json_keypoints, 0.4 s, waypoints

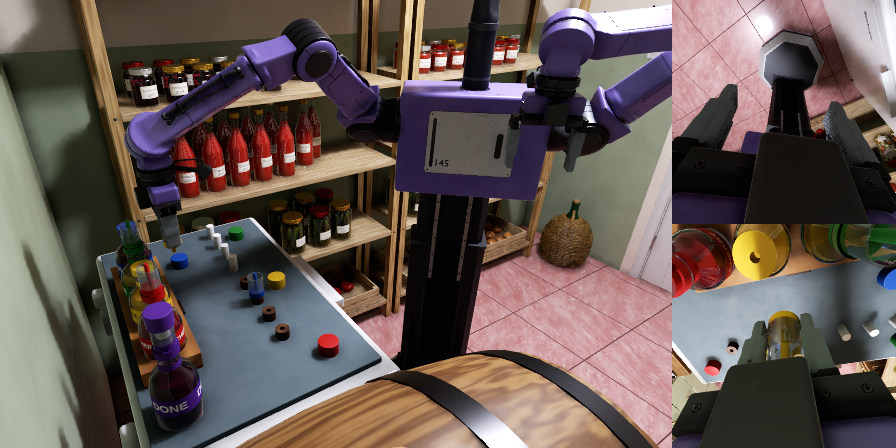R 438 -602 1074, -1 0 -100, -75 -66 1, 35. L 321 103 1239, 0 0 -100, 0 -100 0, 94. Base. Camera 1154 -123 1522, -87 -16 -47, -18 98 0
{"right": {"points": [438.8, -601.9, 1194.1, 458.3, -583.3, 1073.9, 417.1, -619.9, 1074.2]}, "left": {"points": [320.5, 103.5, 1358.7, 320.6, 46.3, 1238.8, 320.6, 160.3, 1238.6]}, "base": [0.0, 0.0, 0.000]}

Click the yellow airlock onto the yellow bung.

{"right": {"points": [493.9, -641.3, 1198.1, 508.3, -628.1, 1078.0, 478.6, -654.6, 1078.2]}, "left": {"points": [320.9, 102.4, 1358.7, 321.0, 45.3, 1238.7, 320.9, 159.3, 1238.6]}}
